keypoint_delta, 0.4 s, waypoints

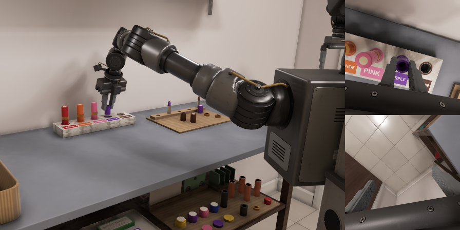R 689 197 1475, 0 100 0, -98 0 -17, 110. L -242 385 1365, -20 95 22, 73 0 68, 23. Base. Camera 460, 1 29 96, 100 -5 0

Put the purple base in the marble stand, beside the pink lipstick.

R500500500 L501507501484500484517500515 B500500500
